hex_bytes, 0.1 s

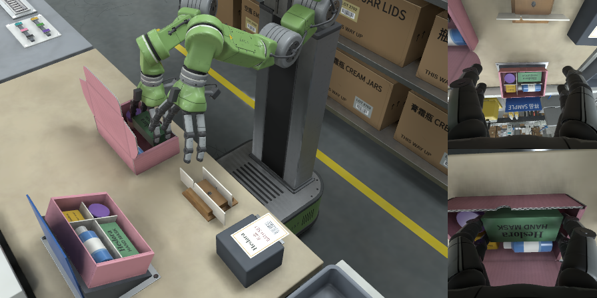R -220 909 1019, -14 99 -10, 61 0 -79, 116, tips 18 -67 147, 18 66 147, -18 66 147, -18 -66 147. L -116 754 790, -29 90 -31, 62 -7 -78, 126, tips 18 74 147, 18 -74 147, -18 -74 147, -18 74 147. Base. Camera 977, 0 70 71, 100 0 0

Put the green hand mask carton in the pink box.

8138028647FE7F17F332B800800800800800800800800800800800800800800800800800800000800800800800800800800800800800800800800800800
